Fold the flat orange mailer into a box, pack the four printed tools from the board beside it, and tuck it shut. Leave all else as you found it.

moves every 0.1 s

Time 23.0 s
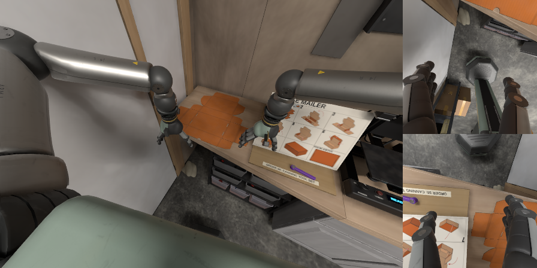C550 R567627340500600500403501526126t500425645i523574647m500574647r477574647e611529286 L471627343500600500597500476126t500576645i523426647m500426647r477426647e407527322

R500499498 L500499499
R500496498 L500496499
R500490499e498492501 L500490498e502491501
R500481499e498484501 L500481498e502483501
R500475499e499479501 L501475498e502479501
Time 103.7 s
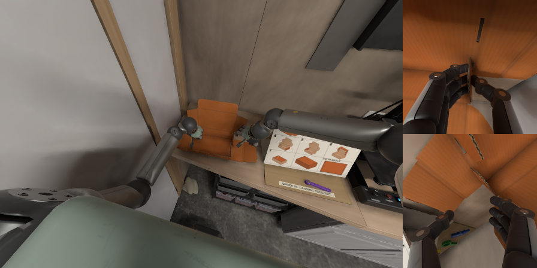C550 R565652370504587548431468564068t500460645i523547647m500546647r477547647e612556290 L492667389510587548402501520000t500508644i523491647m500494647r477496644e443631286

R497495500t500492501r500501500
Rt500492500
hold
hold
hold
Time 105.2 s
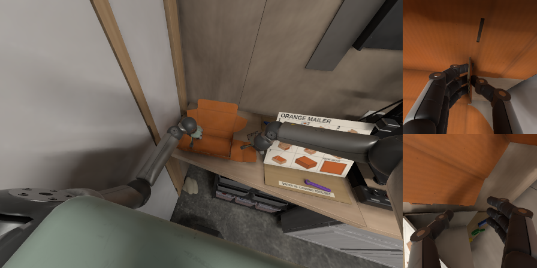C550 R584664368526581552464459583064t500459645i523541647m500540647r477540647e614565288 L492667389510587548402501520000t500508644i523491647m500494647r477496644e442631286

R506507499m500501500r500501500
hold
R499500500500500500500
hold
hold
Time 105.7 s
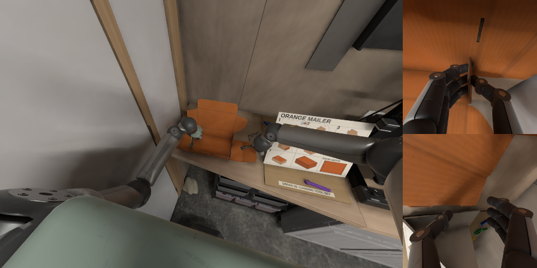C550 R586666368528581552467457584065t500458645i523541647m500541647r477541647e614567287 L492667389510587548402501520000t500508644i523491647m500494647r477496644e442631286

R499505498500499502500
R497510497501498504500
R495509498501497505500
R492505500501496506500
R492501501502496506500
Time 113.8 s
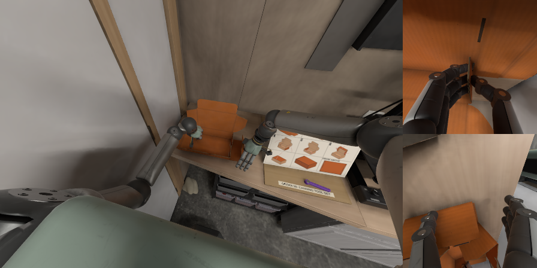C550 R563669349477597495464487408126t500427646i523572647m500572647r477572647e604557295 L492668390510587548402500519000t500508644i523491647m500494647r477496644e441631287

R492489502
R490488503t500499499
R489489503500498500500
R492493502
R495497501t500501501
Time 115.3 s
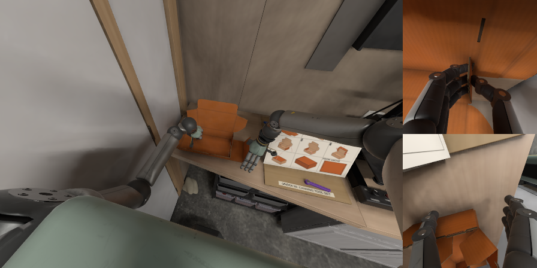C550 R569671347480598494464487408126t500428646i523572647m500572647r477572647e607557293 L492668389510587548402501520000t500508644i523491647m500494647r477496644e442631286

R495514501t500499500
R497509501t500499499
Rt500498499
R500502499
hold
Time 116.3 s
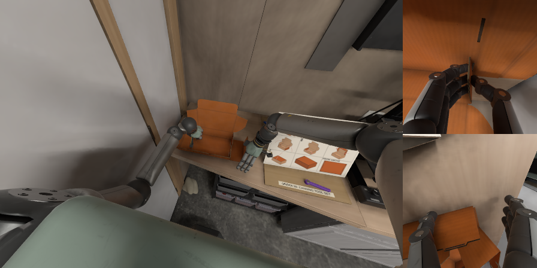C550 R564673348476597495463486408126t500425644i523572647m500572647r477572647e606560294 L492668389510587548402501519000t500508644i523491647m500494647r477496644e442631286

R489499503500500502500t500500501
R491499502t500501501
Rt500502501
hold
hold
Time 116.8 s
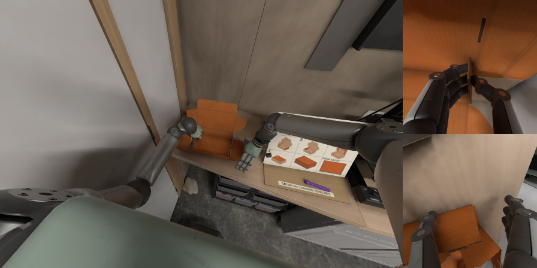C550 R563673349475597496461486409126t500425645i523572647m500572647r477572647e606561294 L492668390510587548402500519000t500508644i523491647m500494647r477497644e441631287

R493499501501497503500
R493497501501497505500
R494495501501496505500
R494494501501496504500
R493493502
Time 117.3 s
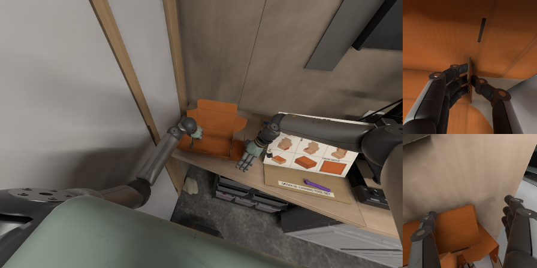C550 R563671348470595497462485409126t500425645i523572647m500572647r477572647e608561292 L492668390510587548402500519000t500508644i523491647m500494647r477497644e441631287

R492493502
R491492502
R490491502500497500500
R489490502500497499500e492490506
R488489502500496499500
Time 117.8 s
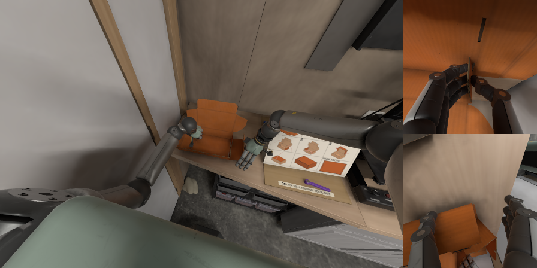C550 R562667349472596497461486409126t500425645i523572647m500572647r477572647e608557292 L492667390510587548402500519000t500508644i523491647m500494647r477497644e441631287

R489492502
hold
R493500502500496501500 L499514496
R493500502
hold
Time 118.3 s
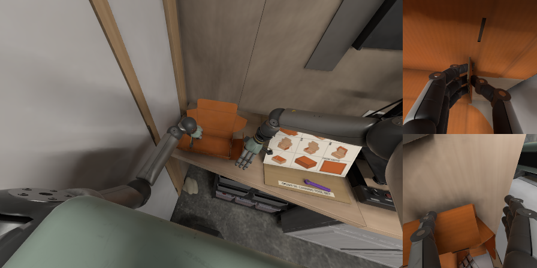C550 R562666349473596497461486409126t500425645i523572647m500572647r477572647e607556293 L492667390510587548402501519000t500508644i523491647m500494647r477497644e441631287

R492499502500496501500
R489495502500496499500
R486492503499496498500
R484491504499495497500
R484492504499494497500t500503500i500498500m500498500r500498500
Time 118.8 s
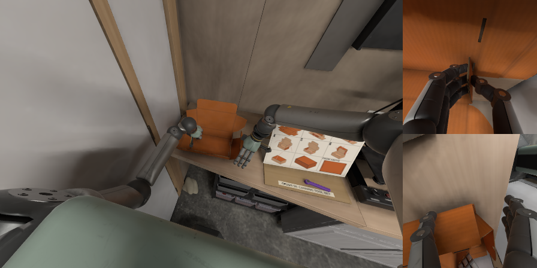C550 R559662350479598496460488409126t500425645i523572647m500572647r477572647e604553295 L491667390510587548402500519000t500508644i523491647m500494647r477497644e441631287

R489497504502490498500t500506500i500495500m500495500r500495500
R493501504504485499500t500506500i500495500r500495500
R496502504505483499500t500506501i500495500m500496500r500496500
R495502505505484498500t500506501i500495500m500496500r500496500
R490504504504492497500t500505501i500496500m500496500r500496500
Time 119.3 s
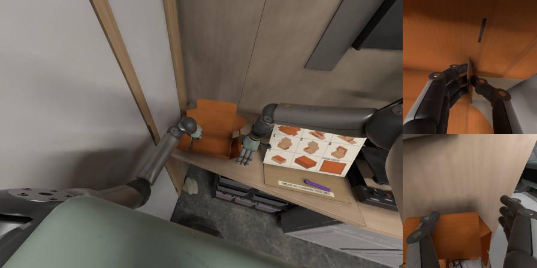C550 R560661352486599504476500403115t500432645i523564647m500565647r477564647e603550296 L491667390510587548402500519000t500508644i523491647m500494647r477497644e441631287

R485505503503500497500t500504501m500496500r500497500
R484505503503504497500t500503501
R484506502503505497500t500500501i500502500m500502500r500502500
R483506502502508497500
R483506502501510498500t500502500i500499500m500500499r500499500
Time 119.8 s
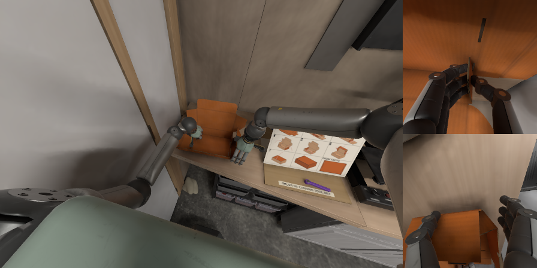C550 R555662353494599515462512408114t500433645i523564647m500564647r477564647e602550297 L492667390510587548402501519000t500508644i523491647m500494647r477497644e442631287

R487505502499507499500t500504501i500498500m500498500r500498500
R493505503t500513502i500494501m500494501r500495501
R496504503497499501500t500525503i500489502m500489502r500489502
R496504503498499502500t500537502i500483502m500483502r500482502
R495505502t500537500i500485501m500484501r500483501
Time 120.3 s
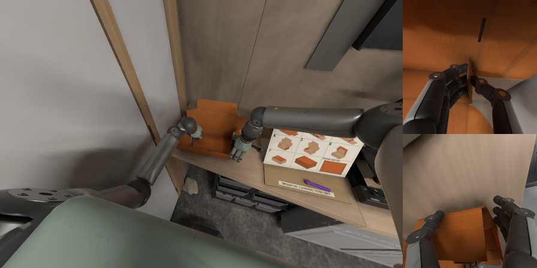C550 R554661355498598518453515413090t500442646i523550649m500550649r477553648e600551298 L492667390510587548402501519000t500508644i523491647m500494647r477497644e442631287

R495506500498499501500t500536499i500487500m500487500r500485500
R493506499t500534496i500490499m500490499r500487499
R493506500497499502500t500530495i500490498m500490498r500488498
R493507499497499502500t500525495i500493498
R494507500498499501500t500518497i500498499m500492499r500497499
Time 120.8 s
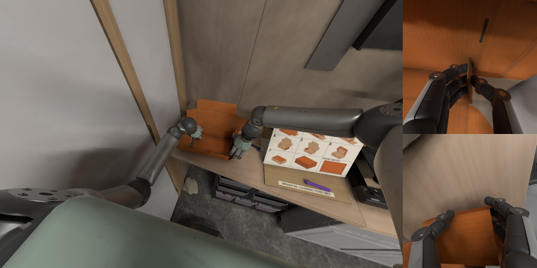C550 R554661357497598518450514414065t500462645i523535647m500545647r477536647e600552298 L492667390510587548402501519000t500508644i523491647m500494647r477497644e442631287

R495506500499499500500t500507499i500504500m500495500r500503500
R495506500500499500500t500494500i500511500m500501500r500510500
R496506500t500487501i500513500m500504500r500513500
R496506500t500487501i500511500m500505500r500512500
Rt500487500m500506500r500509500
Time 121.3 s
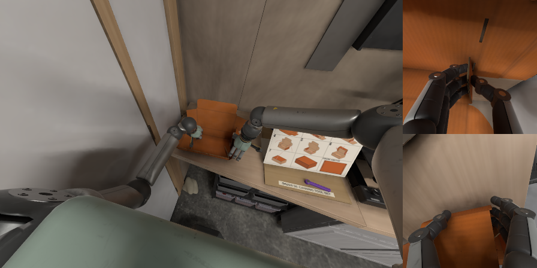C550 R554662357497598518450514415079t500452645i523548647m500548647r477549647e599552298 L492667390510587548402501519000t500508644i523491647m500494647r477497644e442631287

R498503501500498500500t500490500m500505500r500506500
Rm500503500
Rt500495499m500501500r500502499
Rt500497499m500499500
Rt500498499m500498500r500500499
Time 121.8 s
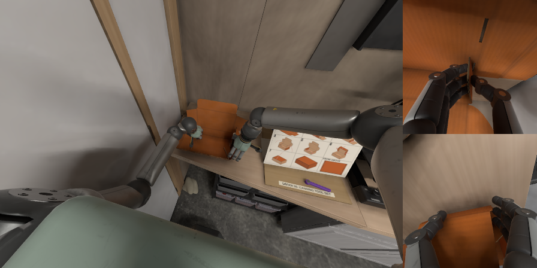C550 R554663356497598518451514414089t500445645i523550647m500551647r477552646e599553298 L492667389510587548402501519000t500508644i523491647m500494647r477497644e442631286

Rt500506500i500499500r500499500
R499499500t500509501i500498500m500497501r500497501
R499499495498496500500t500506501i500499500m500500501r500499501
R499499489496493500500t500502501i500501500m500501500
R498500487496494500500t500494500i500507500m500506500r500505500
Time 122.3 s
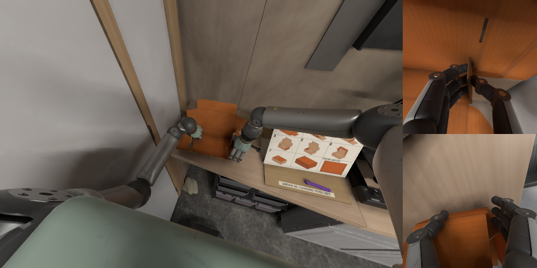C550 R554663354496599515455512411084t500449645i523549647m500550647r477550647e600552297 L492667389510587548402501519000t500508644i523491647m500494647r477497644e442631286

R496500489t500497500i500503500m500502500r500502500
R494500494499503500500t500494499i500505499m500504499r500506499
R492501498501508501500t500498499i500501499m500501499r500503499
R494501502502508501500t500495500i500504500m500504500r500507500
R497500504t500498500i500501500m500501500r500503500
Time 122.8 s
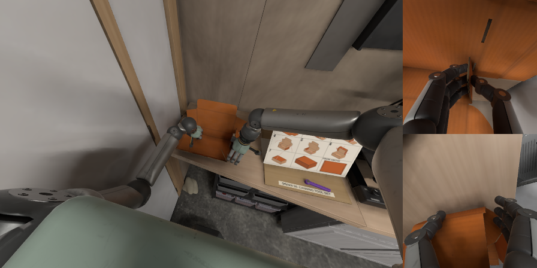C550 R551663352496599515449511414096t500442645i523555647m500556647r477556647e600553298 L492667389510587548402501519000t500508644i523491647m500494647r477497644e442631286

R499500504501502500500t500495500i500503500m500503500r500506500
R499500504501502500500t500497500i500501500m500501500
R500500504501502500500t500493499i500504500m500504500r500507499
R500501504t500496499i500501500m500501500r500504499
R500501504501501500500t500496499i500502500m500502500r500504499e496499503
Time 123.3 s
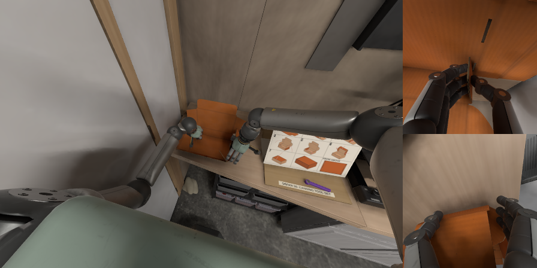C550 R551663354496599516447512416103t500438644i523558647m500558647r477561646e599553298 L492667389510587548402501519000t500508644i523491647m500494647r477497644e442631286

R499500504501502500500t500502500i500499500m500499500r500501500
R499500504502502500500t500505501r500498501
R500500503502502500500t500514502i500495501m500495501r500493502
R501500503t500521501i500491501m500491501r500489501
R500500503501501500500t500513501i500494501m500495501r500493501
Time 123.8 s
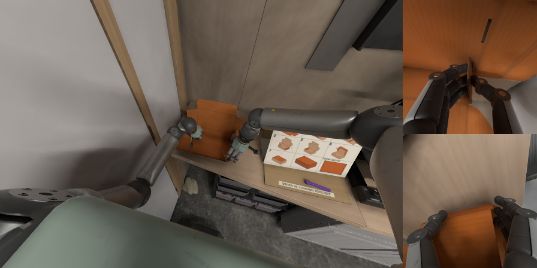C550 R552663355497598519444514418087t500448646i523552647m500553648r477554647e599553298 L492667389510587548402501519000t500508644i523491647m500494647r477497644e442631287

R500501503t500504500i500499500m500500499r500499500
Rt500498500i500503500m500504500r500503500
hold
Rm500502500
hold
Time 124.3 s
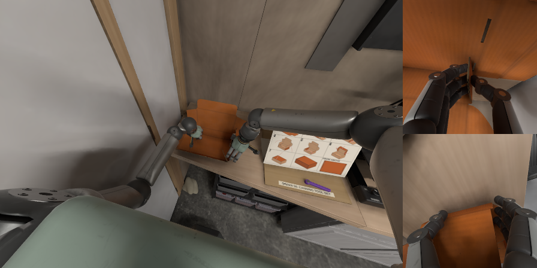C550 R552663356497598520444515419091t500447646i523554648m500555647r477555647e599553298 L492667390510587548402501519000t500508644i523491647m500494647r477497644e442631287

hold
R502500500499496499500
R504500499498491499500
R505500498497488498500t500504500i500498500m500497500r500498500
R505500498498488498500
